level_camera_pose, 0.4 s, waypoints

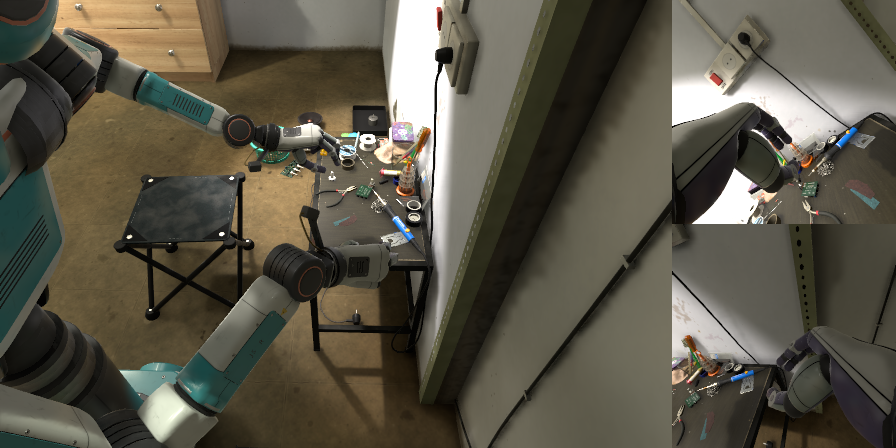R 61 624 543, 9 63 77, 99 1 -13, 35, tips 16 21 121, 23 71 123, 6 72 122, -9 31 78, -18 32 70. L -17 643 824, 59 80 7, -80 59 -5, 26, tips 16 -26 120, 23 -66 122, 6 -67 121, -8 -31 77, -18 -32 69. Camera 1223, 0 72 70, 100 0 0
R515656386509563577599501487035t500500500i500500500m500500500r500500500l500500500 L496661456559580507420559495026t500500500i500500500m500500500r500500500l500500500

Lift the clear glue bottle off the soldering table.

R496667404511575565599500483038t500499500i500503500m500503501l501500501 L491671469541587526411533531033t500503501i501495501m501495502r500499501l501499502
